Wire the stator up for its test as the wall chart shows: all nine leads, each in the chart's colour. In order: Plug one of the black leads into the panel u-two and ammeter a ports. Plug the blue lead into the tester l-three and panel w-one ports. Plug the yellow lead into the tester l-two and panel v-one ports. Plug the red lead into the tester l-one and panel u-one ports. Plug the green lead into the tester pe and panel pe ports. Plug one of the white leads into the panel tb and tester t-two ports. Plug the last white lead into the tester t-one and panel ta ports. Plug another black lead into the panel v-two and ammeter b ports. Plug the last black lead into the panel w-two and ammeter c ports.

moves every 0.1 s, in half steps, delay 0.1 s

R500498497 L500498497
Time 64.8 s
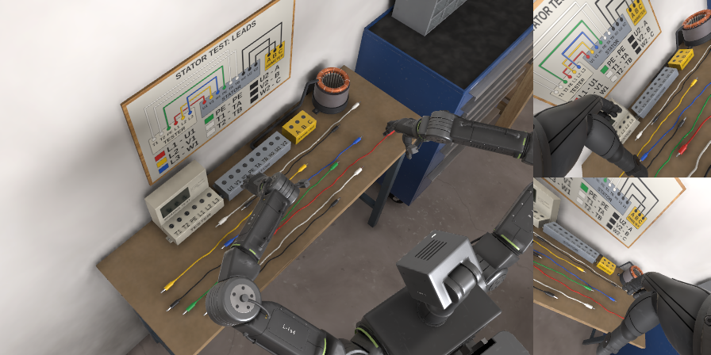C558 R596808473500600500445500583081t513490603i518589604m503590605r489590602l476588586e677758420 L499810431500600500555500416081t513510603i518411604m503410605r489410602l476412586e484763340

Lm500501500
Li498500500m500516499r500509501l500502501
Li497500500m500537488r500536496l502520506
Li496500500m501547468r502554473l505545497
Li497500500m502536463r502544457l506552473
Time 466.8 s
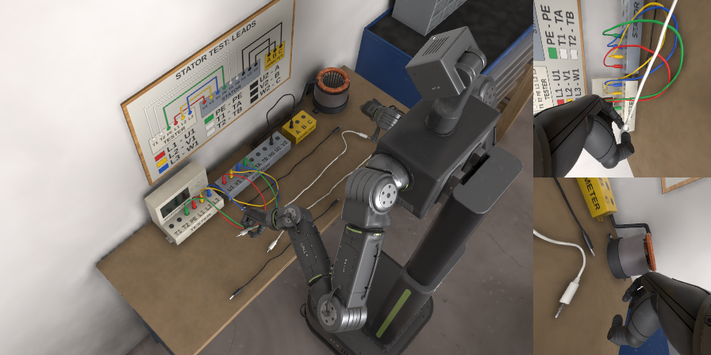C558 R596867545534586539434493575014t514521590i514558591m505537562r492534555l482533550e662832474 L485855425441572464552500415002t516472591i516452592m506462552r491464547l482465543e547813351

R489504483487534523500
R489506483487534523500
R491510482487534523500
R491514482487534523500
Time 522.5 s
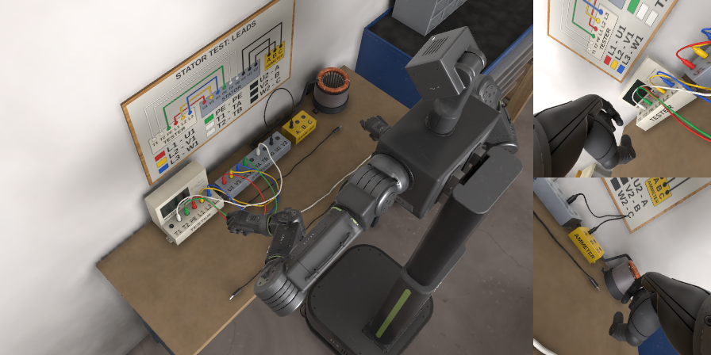C558 R589861523500590545437465569008t515525591i515554591m505537562r492534555l482532550e681822488 L477848424448585496580547461009t515476591i515445592m505463562r492467556l482467550e511784353

R577514544507494464500e535468513 L563536507458510505500e600604496
R576514542507494464500e534462527 L562540508457512500500e590586506
R574514544506494465500e532460538 L562542508459514496500e583572512
R574516544506494465500e529458541 L559544508460514491500e574560514
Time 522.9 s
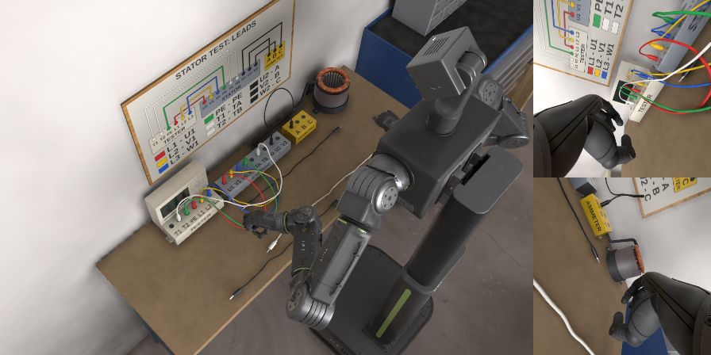C558 R605864532519585549426480564008t515525591i515554591m505537562r492534555l482532550e688815492 L490856425444579475575535444009t515476591i515445592m505463562r492467556l482467550e529804351

R575518545506496465500e526460540 L559546508462512487500e573554517
R573522542507496467500 L556548504462512484500e573550519
R565530538505496471500 L552554502465512481500e576546522
R545544526504496479500 L541566501473508485500e577540524
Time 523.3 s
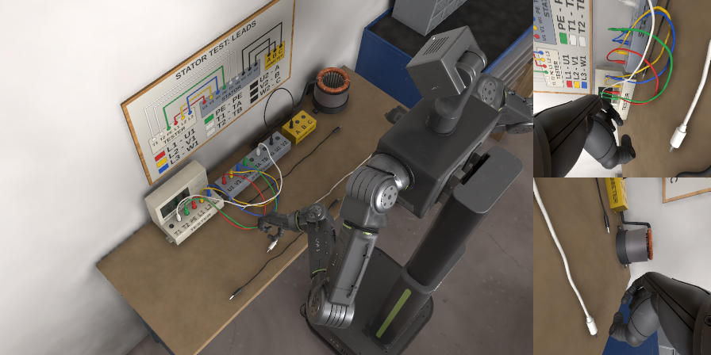C558 R618867539533578552422492562008t515525591i515554591m505537562r492534555l482532550e693808499 L499863426446575462572518433009t515476591i515445592m505463562r492467556l482467550e543814354

R524552514 L526570500484506489500e572534525
R508540504 L513552500e549522518
R502520499 L504526499e525510509
L500506500500500500500e507502502
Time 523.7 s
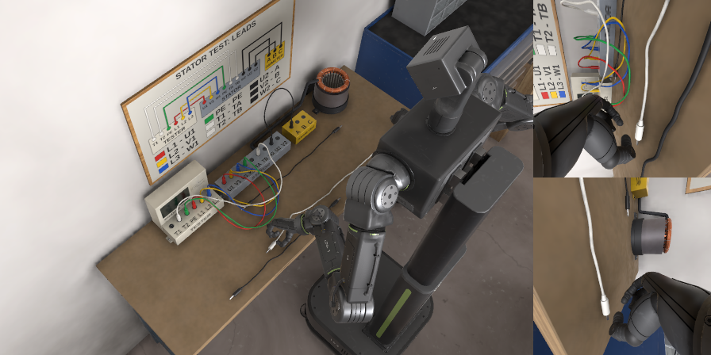C558 R626875544541573555420500560008t515525591i515554591m505537562r492534555l482532550e693807500 L506875426450573453569500428009t515476591i515445592m505463562r492467556l482467550e555821358

L499500498
hold
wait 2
R497500500 L497502500
hold
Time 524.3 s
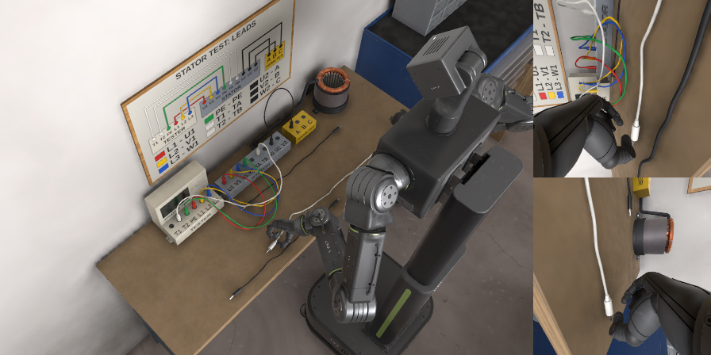C558 R626876544541573555420500560008t515525591i515554591m505537562r492534555l482532550e693808500 L506876426450572453569500428009t515476591i515445592m505463562r492467556l482467550e556821359

R497500500
hold
hold
R496514498 L500514497e516506505
R495528496 L500528497e530510510
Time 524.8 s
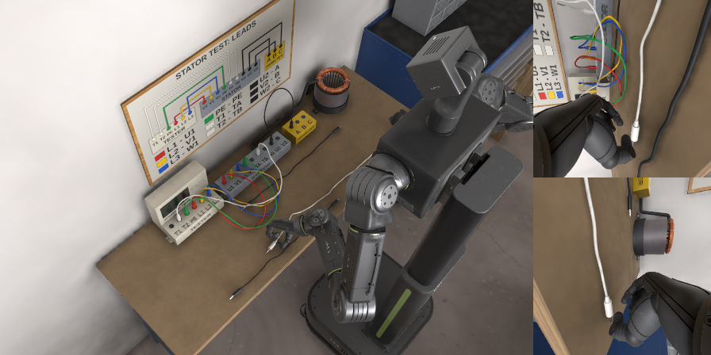C558 R625876544541573555420500560008t515525591i515554591m505537562r492534555l482532550e693808500 L506876426450573453569500428009t515476591i515445592m505463562r492467556l482467550e556821359

R495534496 L500532497e528510514
R497528500 L500528500
R499518498
L500508500
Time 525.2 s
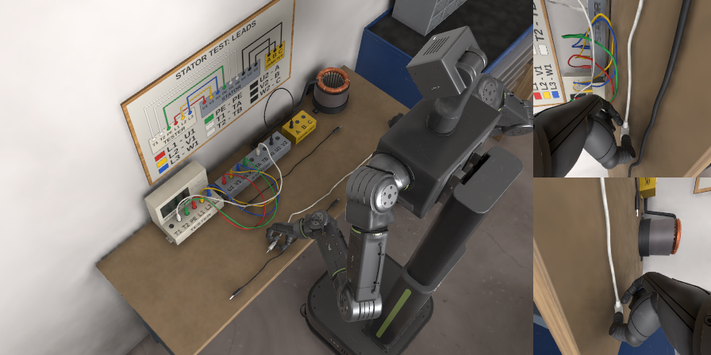C558 R625881544541573555420500560008t515525591i515554591m505537562r492534555l482532550e690811498 L506881426450572452569500428009t515476591i515445592m505463562r492467556l482467550e560823361

hold
R500502500499500498500 Li500501500
hold
hold
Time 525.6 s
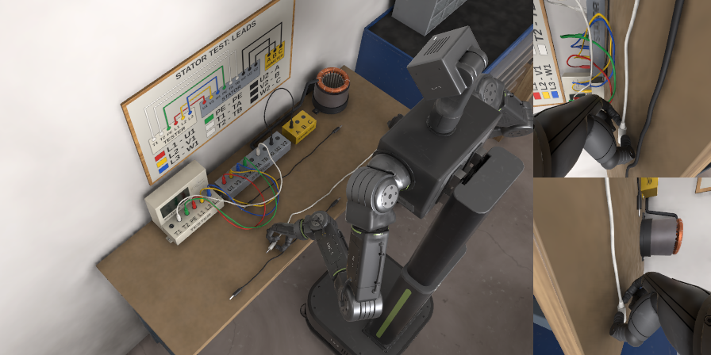C558 R625882544541573555420500560008t514525590i515554591m505537562r492534555l482532550e690811498 L506882426450572453569501428009t514476590i514445592m505463562r492467556l482467550e560823361

R500500500t501501500i500498500 L500500500t501498500i501503500
R500496500t501504500i501495500 L500496500t501496500i501505500
hold
R500496500i500495500 L500496500t500497500i500506500
R500490500t500498500 L500490500i500505500
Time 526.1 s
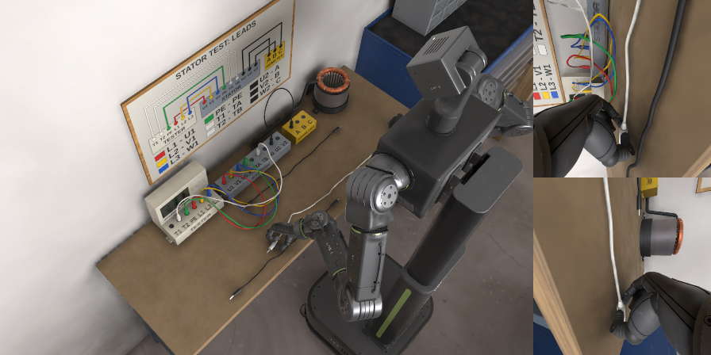C558 R625881544542573555420501560003t515528590i515550592m505537562r492534555l482532550e690811498 L506881426450573453569500428004t515473591i515449592m505463562r492467556l482467550e560823361

R499480498t501506496i502492496m500500499r500500499 L502480499t500498498i501504497e516498498
R496470495t502516490i503485489m500500497r500500498l500500498 L504470502t502488493i503512491m500500498r500500498l500500498e528500501
R494466492t503522485i504481485r500500497 L506466505t503480486i505518485m500500497e527500502
R495474494m500500497l501500498 L504476505t503478485i505519485r500500497l501500498e514502502
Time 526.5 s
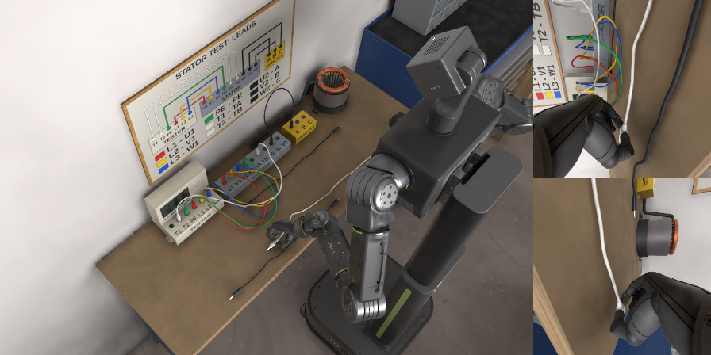C558 R624878543542573555420501560002t515528590i517548591m506537560r492534554l482533549e691810499 L507877426450573453569500428002t515473590i515452591m506463561r492467555l482467549e562823360

Rt504524485i504479485m500500497r500500498l501500498 L501488502t503476484i505521485m500500497l501499498
Rr500500498 Lr500500498
Rt504523484i505479484m500500497r500500498l500500498 Lm500500497r500500498l500500498
Rt504523483i505479483r500500498l500500498 Lt503476482i505521483r500500498l500500498
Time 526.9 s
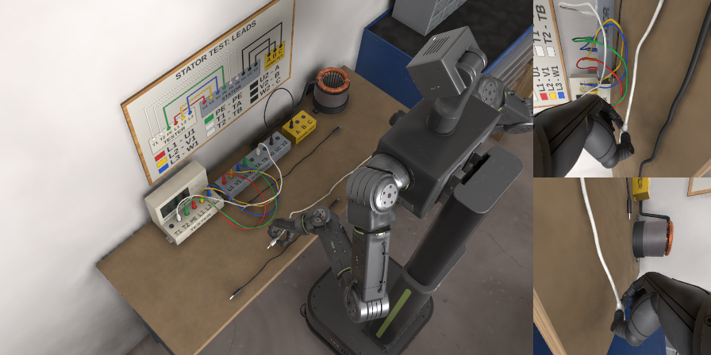C558 R624875543542573555420501560002t515528591i515548592m506537557r492534552l483533547e692809499 L507875427450573453569500428002t515472591i515452592m506463558r492467552l482466547e564823360

Lt503477483i505520484m500500497r500500498
Rt503524482m500500498r500500498l500501498 L500494500t502479485i504518486r500500498l500499498e508500501
L500490500t502480486i504517487m500500498r500500498e514500502
L500490500t502481487i504517488m500499498r500499498e512500503
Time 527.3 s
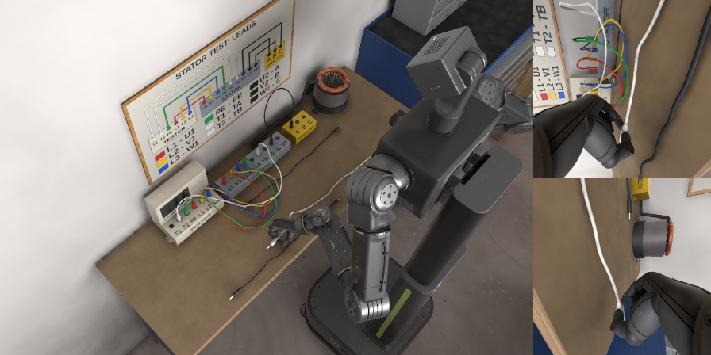C558 R624875543542573555420501560002t515528591i515548592m506537554r492533549l482533544e692809499 L507875427450573453569500428002t515472591i516452592m506463555r492467550l482466544e565823360

Rm500501499r499501499l500501499 Lt501482488i503516489l500499499
Lt501483488
Li503515490r500499499
hold
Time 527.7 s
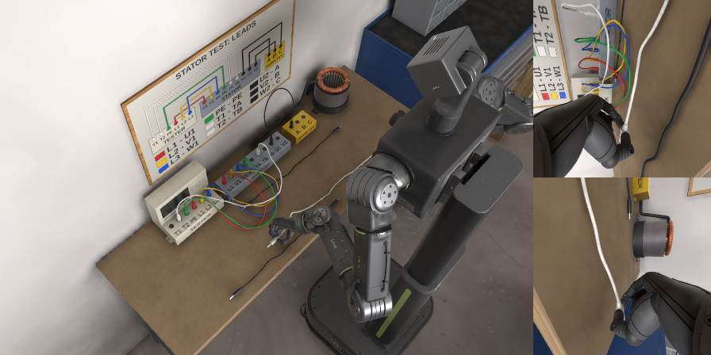C558 R624875543542573555420501560002t515528591i515548592m506538553r491534548l482534543e692809499 L507874427450573453569500428002t515472591i516452592m506462553r492466548l482465543e566823361

R493496498501498502500r500501499l500501499 L496496498502500499500t502483489
R464486480502490509500 L478478497512494499500
R431472460501480517500 L458456495522490498500
R408462447502472522500 L441442492529486498500
